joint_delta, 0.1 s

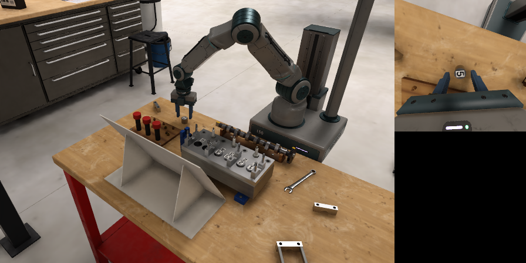R joints 23 39 -43 111 36 45 -110, 324 -391 42, -1 0 -100, -39 92 0, 51. Torso joints 502. Base. Camera 1190 402 783, -63 -52 -58, -64 77 0

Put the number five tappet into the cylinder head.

R508509511502509488493500 B500500500
